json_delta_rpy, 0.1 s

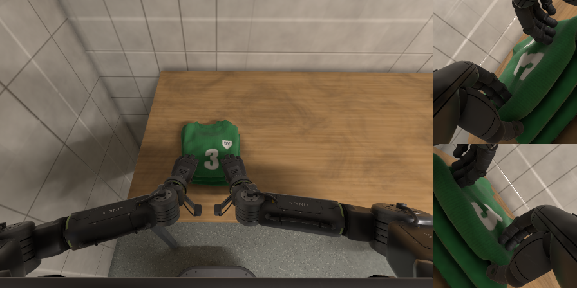R 445 -37 865, 45 -1 -89, 85 31 43, 29, tips 13 19 105, 18 60 105, 3 60 105, -10 60 102, -23 62 92. L 443 80 866, 45 0 -89, -85 31 -42, 29, tips 13 -18 105, 18 -60 105, 4 -60 105, -10 -61 102, -23 -62 92. Base. Head 0 55. Camera 125 0 1474, 57 0 -82, 0 -100 0

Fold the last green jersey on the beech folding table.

{"right": {"position": {"x": -11.2, "y": -1.8, "z": 1.8}, "rotation": {"roll": 0.0, "pitch": 0.8, "yaw": 0.0}, "grip": 0.39}, "left": {"position": {"x": -11.2, "y": 1.9, "z": 1.7}, "rotation": {"roll": 0.0, "pitch": 1.0, "yaw": 0.0}, "grip": 0.40}}
